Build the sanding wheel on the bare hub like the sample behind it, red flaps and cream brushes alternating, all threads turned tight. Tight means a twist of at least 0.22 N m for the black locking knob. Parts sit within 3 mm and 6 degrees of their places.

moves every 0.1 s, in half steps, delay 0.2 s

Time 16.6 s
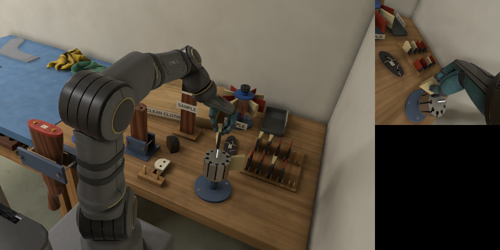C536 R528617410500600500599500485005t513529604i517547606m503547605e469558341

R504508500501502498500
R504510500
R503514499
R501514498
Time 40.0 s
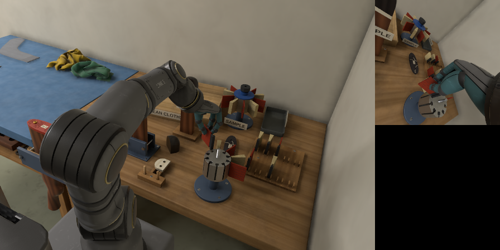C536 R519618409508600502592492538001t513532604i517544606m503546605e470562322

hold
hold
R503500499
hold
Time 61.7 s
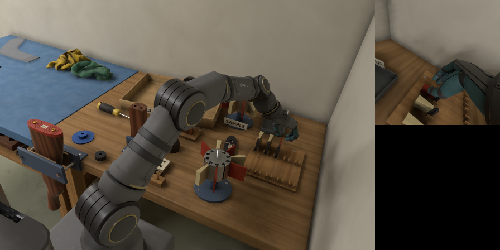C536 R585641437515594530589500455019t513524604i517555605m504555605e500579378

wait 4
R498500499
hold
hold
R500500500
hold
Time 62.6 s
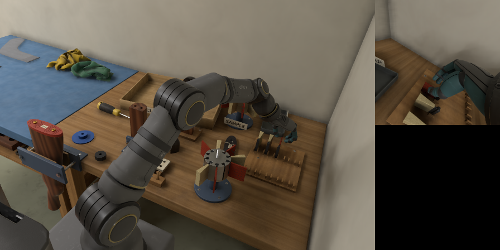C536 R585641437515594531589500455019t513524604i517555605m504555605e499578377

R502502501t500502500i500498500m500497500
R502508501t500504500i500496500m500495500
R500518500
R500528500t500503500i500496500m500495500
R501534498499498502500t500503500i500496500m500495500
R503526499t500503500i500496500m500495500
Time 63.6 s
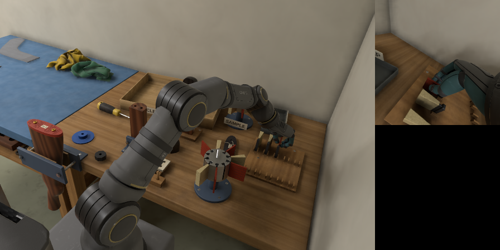C536 R585647437514594530590500456004t513530604i517547605m504545606e500580379

R500498500t501505498i500498498m500498498
R500488500
R500472500t501507498i500497499m500496499
R500440500t500506499
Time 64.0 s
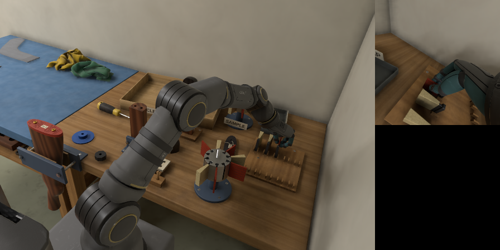C536 R585647437514594530590500456001t513530604i517544605m504544605e500580379

R495410497500496500500t500505499
R477386484500480500500
R455378471500460500500
R431376456500438500500
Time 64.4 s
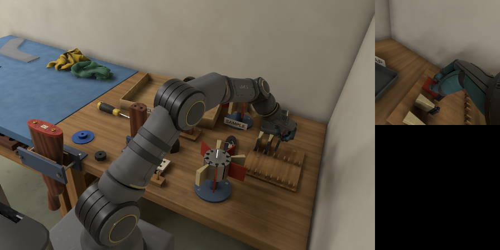C536 R584636436514594531590500457000t513531604i518544605m504543606e498576375

R417378448502426501500
R410382444502418501500
R407394442499416502500
R405424445499416502500
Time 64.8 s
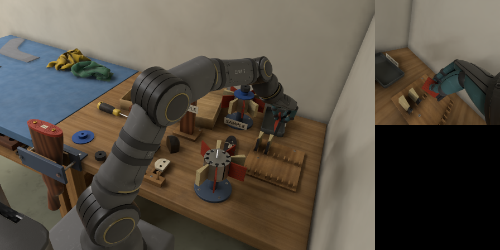C536 R572614429502594534600501493000t513531604i518544605m504543606e485562357

R406456446499416502500
R406480446502416501500
R408492447502414501500
R405496448502414501500
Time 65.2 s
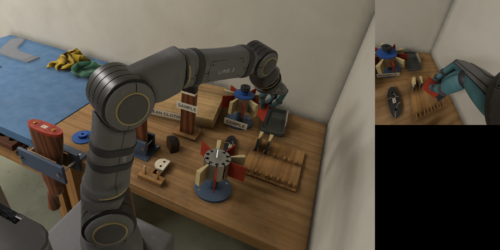C536 R555601418485594530591501542000t513531604i518544605m504543606e471559348

R405498448501414503500
R406500446501416503500
R406502446501416503500
R405512448501416503500
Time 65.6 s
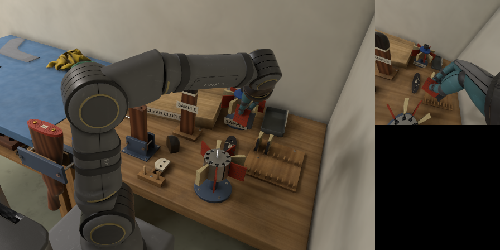C536 R537601408473594519557500582000t513531604i518544605m504543606e465558346

R405526448500416504500
R410556451498422503500
R423580456498432503500
R447578471499454502500
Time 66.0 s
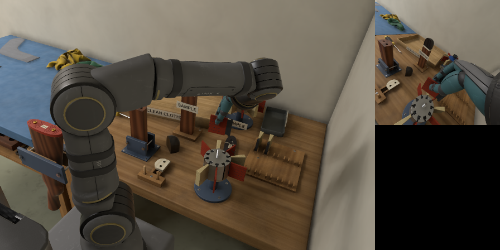C536 R520603398467594504510500599000t513531604i518544605m504543606e462558344

R474558485499474502500
R491530495
hold
hold
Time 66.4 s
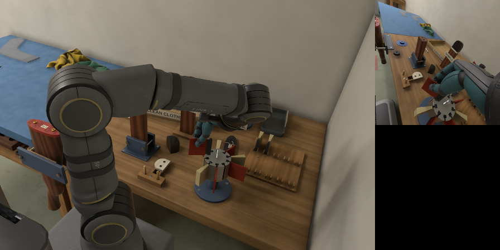C536 R511616393466594495484500599000t513531604i518544605m504543606e462558344

R502500501
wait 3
R501502503504496500500
R501504503512492500500
R501504503514490499500
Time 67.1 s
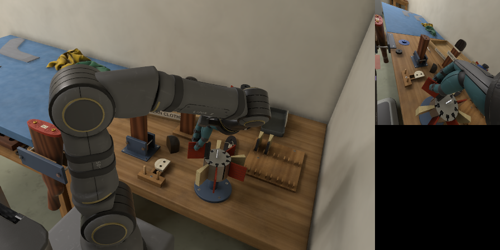C536 R511616392466594494483500599000t513531604i518544605m504543606e463558344

R501502503514490499500
R500502500510494499500
R500506500
R500510500
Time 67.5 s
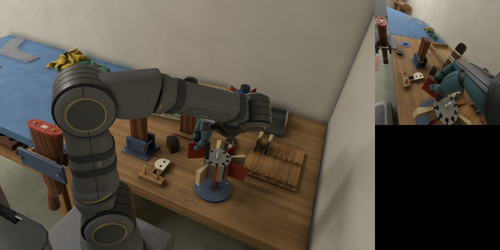C536 R511617393467594500477492597000t513531604i518544605m504543606e464558344

R502514501
R503516502
R506514501500498500500
R506508501
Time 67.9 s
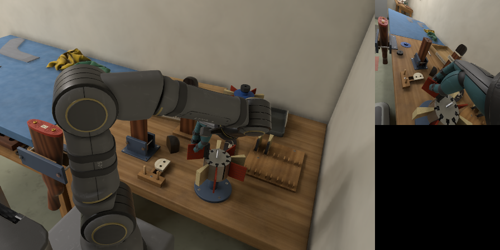C536 R511619393467594501477491597000t513531604i518544605m504543606e464558345

hold
hold
hold
R502508501
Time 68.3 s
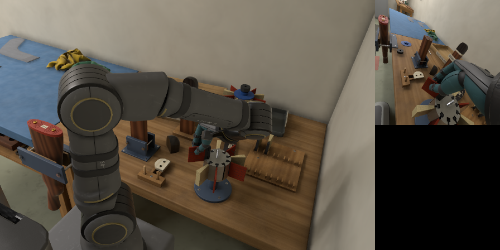C536 R512621393467594501476491597000t513531604i518544605m504543606e465558345

R502518501
R502540501
R502554501
R502552501
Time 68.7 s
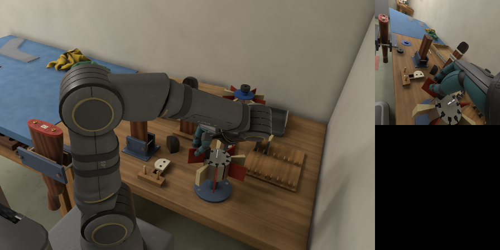C536 R512623393467594501476491597000t513531604i518544605m504543606e466558345

R502538501
hold
hold
hold
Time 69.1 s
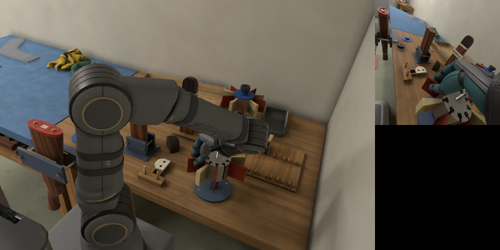C536 R512631393467594501476491597000t513531604i518544605m504543606e469558346

R502500501
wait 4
R503500502
hold
hold
Rt498506498m500497498
hold
hold
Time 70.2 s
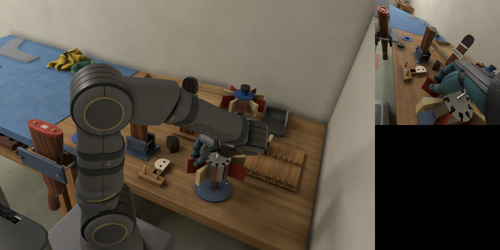C536 R512631393467594501476491597000t513531604i518544606m504543605e469558346

Rt499503499i500498499m500499499
R503496499t501500500i500499500m500500501
R503488499t500499500i500501500m500501500
R505474503t500498500i500502500m500502500
R519450516501494494500t500498500i500503500m500502500
R536430533504484486500t500497500i500503500m500503500
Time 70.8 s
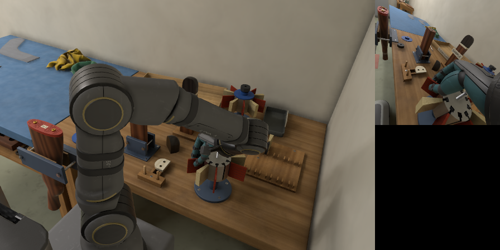C536 R512629393467594501476491597003t514529605i518546606m504544606e469558346

R562438556506472474500t500492500i500510500m500511500
R583458575510464464500t499491500i500510500m500512500
R597482586515458460500t499494500
R603494589518456457500t499498500m500505500e596526534
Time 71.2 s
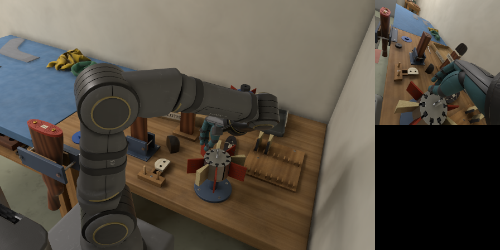C536 R522619401480598500462492592017t513523605i518553606m504553606e474559348

R604500590520456458500
R605500589525458459500
R605504589526458460500
R605514586530458462500
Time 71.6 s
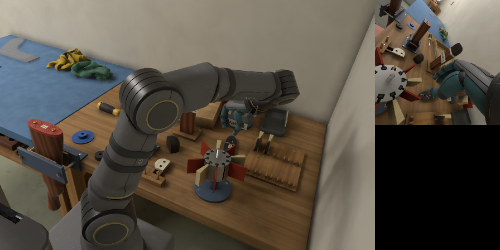C536 R540618418503599510436495577024t513521605i518557606m503558606e492565355

R605542589531458465500
R604570583533460468500
R592596576531464472500
R576606560527470479500
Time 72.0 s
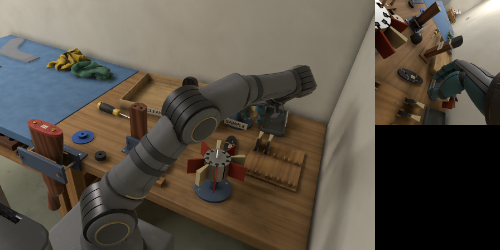C536 R559624434519593530418498557024t512521605i518557606m503558606e509579364

R547588538518482485500
R524560519
R509528505
R502510501
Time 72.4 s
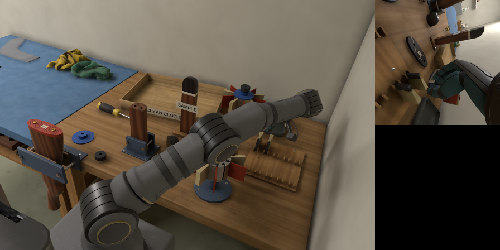C536 R569639443522587545411500545024t512521605i518557606m503558606e518595370

R500502500500500500500
hold
R500500500
hold
hold
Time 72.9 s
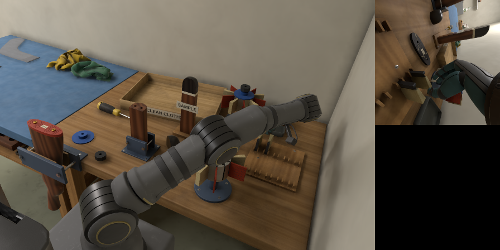C536 R570641443522586545411500545024t512521605i518557606m503558606e519595370

hold
hold
hold
R498498499
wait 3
R500508500t500504500i500496500m500496500
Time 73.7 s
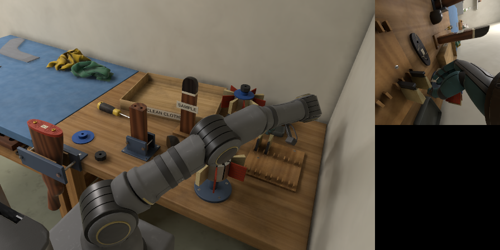C536 R569641443522586545411500545024t512521605i518557606m503558606e519595370

R499518502t500506500i500494500m500494500
R499532502i500493500m500494500
R499536502500498500500t500505500i500493500m500494500
R497528501t500505500i500493500m500494500
R499514502t500505500i500493499m500494499
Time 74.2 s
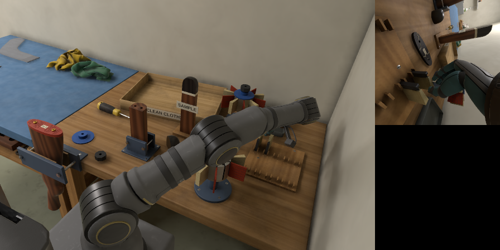C536 R569644443522586545411500545013t513526605i518552606m503552606e519595370

Rt500503500i500493499m500493499
R500498500t501504499i500496499m500498499
R500484500t501510497i499495498m500498499
R500466500t502515495i499493497m500497498
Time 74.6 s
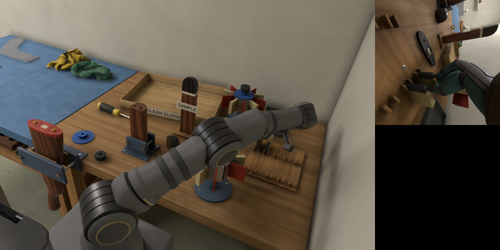C536 R569647444522586545410500544007t512527605i518546606m503547606e519596370

R498432499500502500500t501514495
R497404493500508500500t501515495i499490496m500494497
R486384477500524500500t501514495
R472380457500544500500
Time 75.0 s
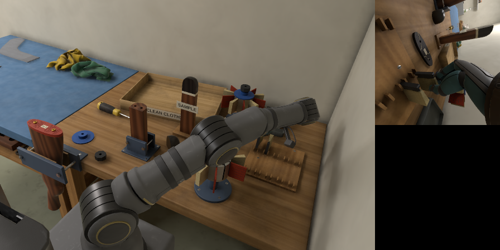C536 R569639443522587545411500545005t513529605i518547606m503548606e518593369

R457388439500562500500
R451406431500574500500
R448438427500580500500
R449468425499582502500
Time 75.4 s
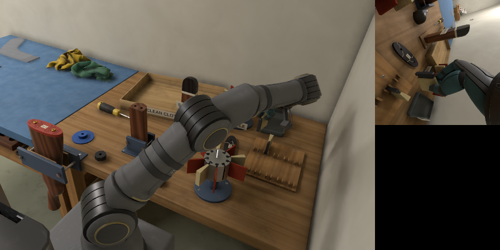C536 R564619435534586537427500568005t513529605i517546606m503547606e501570358

R450490424499580502500
R449498425499580502500
R451500426499580502500
R452500429499580502500
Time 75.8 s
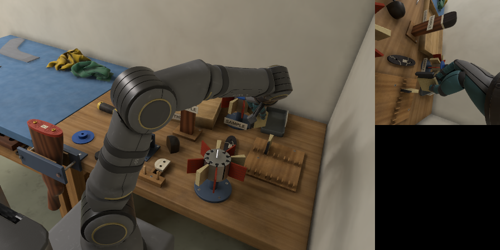C536 R556613421548586516469499595005t513529605i517546606m503547606e475559349

R454500428500580500500
R454500428500582500500
R454500428499582502500
R455500427499582502500e385538548
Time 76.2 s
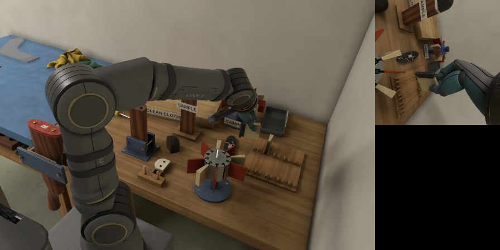C536 R548613407550586492518499598005t513529605i517546606m503547606e454559345

R457502428499582502500
R460502427499582502500
R461504432499578502500
R467508438499568502500t500514495m501495498
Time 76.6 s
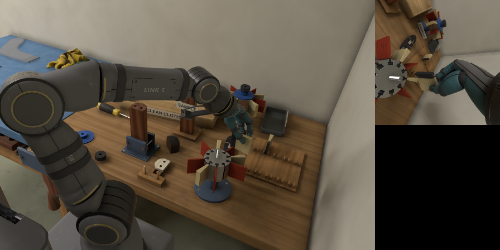C536 R539613393539587469563499578005t513529605i517546606m503547606e434567354

R478518459499546502500
R488526477499526502500
R497520493
hold
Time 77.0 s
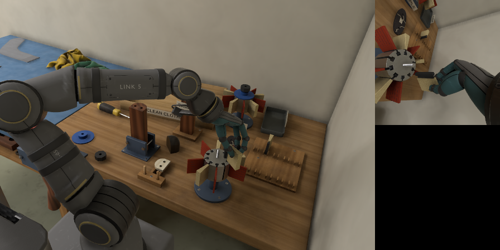C536 R533615383525587456587500549005t512529605i517546606m503548606e426574363

R502502501
hold
hold
hold
hold
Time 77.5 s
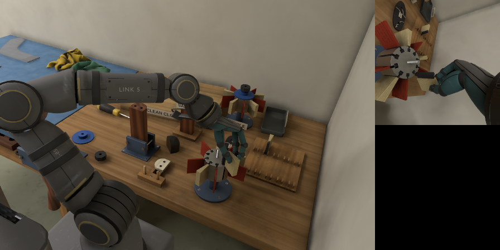C536 R533617382523587456588500547005t512529605i517546606m503548606e426575363

R503500502
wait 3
R504502500503498499500
R504504500504496498500
R503506502
R502504501502498497500
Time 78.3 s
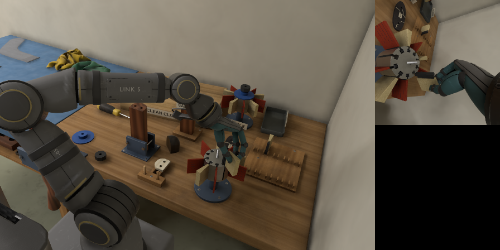C536 R533617382524587456588500547005t512529605i517546606m503548606e426574363

R502508501
R502514501
R502516504
R500514504
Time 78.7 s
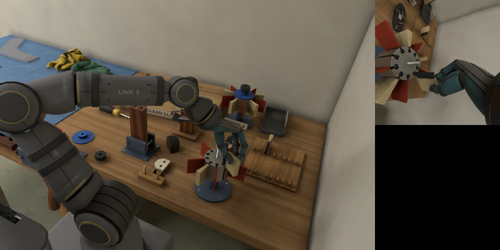C536 R534618382526587458588497548005t512529605i517546606m503548606e426575363

R500508504
hold
hold
hold
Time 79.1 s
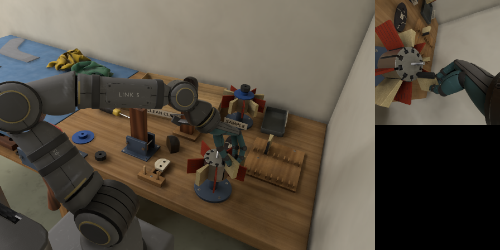C536 R533621383526587458588497548005t512529605i517546606m503548606e426575363

R503508499e499502506
R502518501e500504507
R502540501e501502510
R502554501e505500508
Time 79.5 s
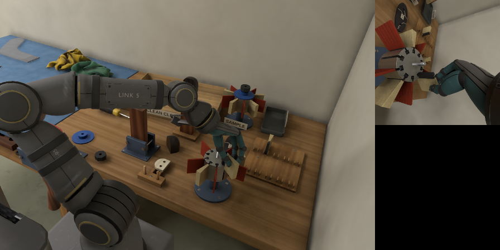C536 R533622383526587458588497548005t512529605i517546606m503548606e425575364

R502552501e505500508
R502538501e504500505
R502518501e502500504
R502508501502500501500e502500501
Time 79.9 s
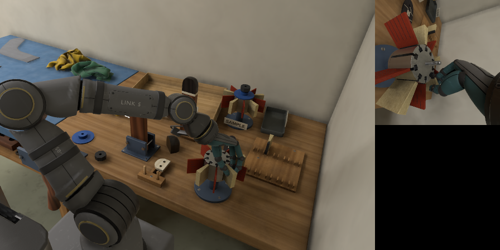C536 R533630383526587458588497548005t512529605i517546606m503548606e426575365

hold
hold
hold
R502498501t502510497i500493498m500496499
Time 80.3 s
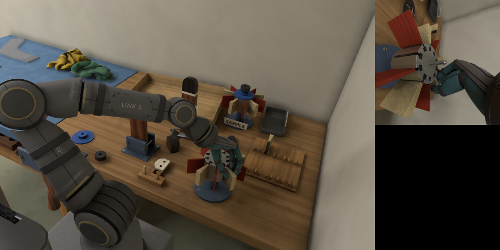C536 R533631383526587458588497548005t512529604i517546606m503548606e426576365

R502496501t501504499i500498499m500499499
R502488501t500499500i500501500m500501500
R503478502t500499500i500501500m500501500
R512458514505506503500t500498500i500502500m500502500
R528444531512516507500t500498500i500502500m500503500
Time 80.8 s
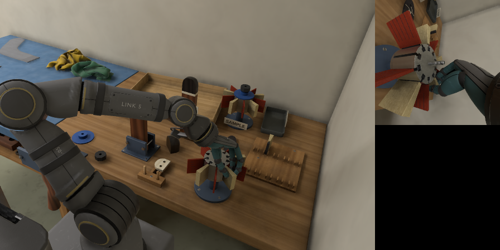C536 R533630383526587458588497548008t512528605i517548606m503549606e426575365

R551450559523530512500t500495499i500507499m500506499
R573470584534540513500t501495499i500510500m500508500
R586488598541548513500t501496499m500506499e609484575
R589496600545550511500t501498500i500505500e608500576
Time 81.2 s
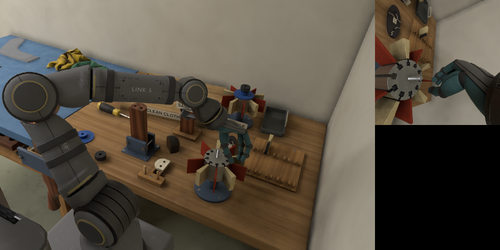C536 R540622392514593466594498534018t512523604i517553605m503554606e436572371

R588498602547552507500
R588500602549552504500
R585502602549552499500
R585510602549550497500
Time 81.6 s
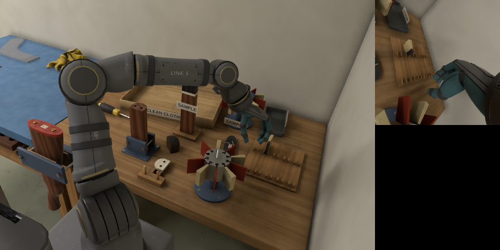C536 R555621411502600490600499502025t513521604i517558605m503558605e455573385

R583532603547550491500
R582558600547550488500
R569584588540544487500
R557596569532534489500
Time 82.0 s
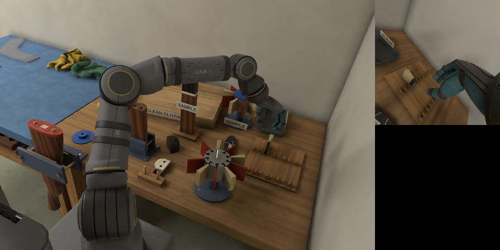C536 R569625431506598518596499471025t513521604i517558605m503558605e469584397

R535582542519520492500
R516558519510510495500
R504528505
hold
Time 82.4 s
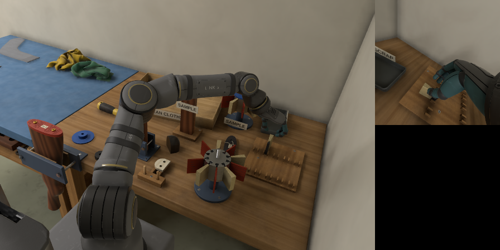C536 R577639440514594530590500456025t513521604i517558605m503558605e474595403

R500502500500500500500
hold
hold
hold
hold
